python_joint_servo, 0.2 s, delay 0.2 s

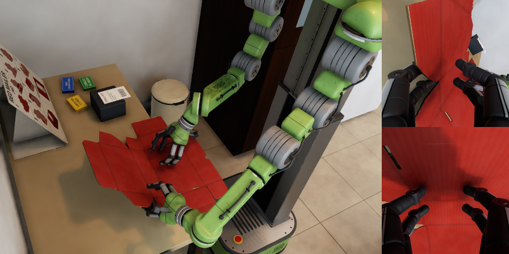R joints -25 -29 52 72 7 -78 -39, 511 -64 27, 54 -1 -84, 2 100 0, 59, tips 18 -38 146, 18 37 146, -18 38 147, -18 -38 147. L joints 16 31 26 9 99 -98 57, 632 110 74, 23 -90 -38, -56 -44 70, 30, tips 19 23 146, 18 -23 147, -18 -23 147, -18 22 147. Torso joints 788. Base. Camera 937 717 1062, -40 -59 -70, -87 47 11
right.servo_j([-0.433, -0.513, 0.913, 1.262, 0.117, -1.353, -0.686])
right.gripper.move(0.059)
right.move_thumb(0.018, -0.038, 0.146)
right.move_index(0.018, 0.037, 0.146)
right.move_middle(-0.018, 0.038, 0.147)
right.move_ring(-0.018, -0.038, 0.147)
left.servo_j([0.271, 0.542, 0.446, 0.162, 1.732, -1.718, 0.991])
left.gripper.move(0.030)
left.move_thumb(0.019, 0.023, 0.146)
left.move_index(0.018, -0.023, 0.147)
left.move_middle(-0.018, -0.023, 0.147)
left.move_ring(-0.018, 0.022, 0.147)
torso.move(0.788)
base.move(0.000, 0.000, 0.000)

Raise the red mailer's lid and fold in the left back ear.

right.servo_j([-0.445, -0.528, 0.948, 1.214, 0.085, -1.338, -0.674])
right.gripper.move(0.066)
right.move_thumb(0.018, -0.038, 0.147)
right.move_index(0.018, 0.044, 0.149)
right.move_middle(-0.018, 0.037, 0.147)
right.move_ring(-0.018, -0.037, 0.147)
left.servo_j([0.285, 0.573, 0.398, 0.269, 1.797, -2.007, 0.792])
left.gripper.move(0.016)
left.move_thumb(0.019, 0.024, 0.147)
left.move_index(0.018, -0.018, 0.146)
left.move_middle(-0.018, -0.019, 0.146)
left.move_ring(-0.018, 0.023, 0.147)
torso.move(0.784)
